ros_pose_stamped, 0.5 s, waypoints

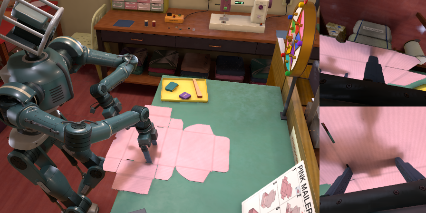R 532 -72 877, 22 -1 -98, -1 100 -1, 101. L 356 66 891, 47 0 -88, 1 100 1, 0. Base. Camera 765 -1011 1848, -16 78 -60, 98 20 -1
right_pose: {position: {x: 0.5316, y: -0.0724, z: 0.8770}, orientation: {x: -0.004, y: 0.994, z: -0.003, w: 0.108}}
right_gripper: {position: 0.1013}
left_pose: {position: {x: 0.3557, y: 0.0659, z: 0.8907}, orientation: {x: 0.004, y: 0.970, z: 0.002, w: 0.242}}
left_gripper: {position: 0.0000}
base: {forward: 0.0000, left: 0.0000, turn_left: 0.000}

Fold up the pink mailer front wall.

right_pose: {position: {x: 0.5318, y: -0.0733, z: 0.8597}, orientation: {x: -0.004, y: 0.994, z: -0.003, w: 0.109}}
right_gripper: {position: 0.1017}
left_pose: {position: {x: 0.3118, y: 0.0372, z: 0.8900}, orientation: {x: 0.000, y: 0.967, z: 0.005, w: 0.254}}
base: {forward: 0.0000, left: -0.0003, turn_left: 0.000}
